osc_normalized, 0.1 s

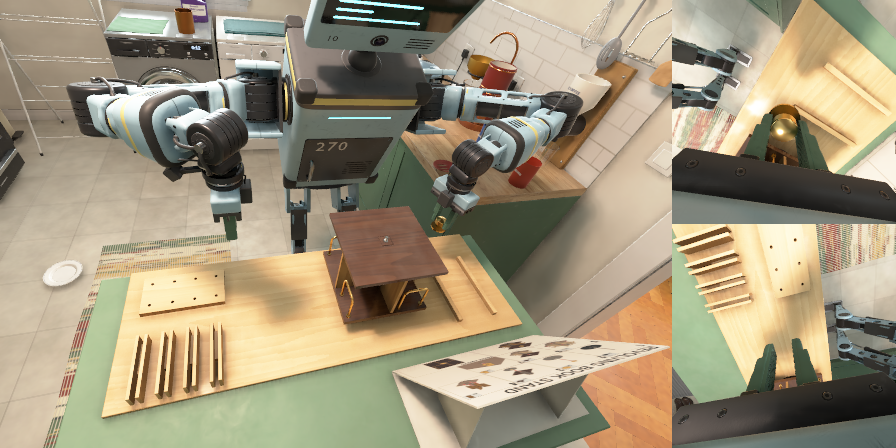R 402 -338 261, 1 0 -100, -100 1 -1, 22. L 348 223 160, 0 0 -100, 94 35 0, 31. Base. Camera 880 -308 749, -66 27 -70, 25 96 13

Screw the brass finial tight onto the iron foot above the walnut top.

[0.000, 0.000, 0.000, 0.000, 0.000, 0.000, 0.61, 0.026, -0.066, 0.091, 0.001, -0.002, 0.116, 0.60, 0.000, 0.000, 0.000]
